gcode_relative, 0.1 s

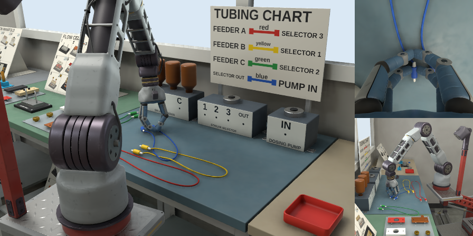R 765 138 17, -15 -15 -98, -69 72 -1, 0, tips 18 -5 145, 18 5 145, -18 12 144, -18 -11 144. Base. Camera -270 -540 512, 82 46 -35, 48 -88 -3

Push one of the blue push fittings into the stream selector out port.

G91 G1 X0.0 Y0.0 Z5.6
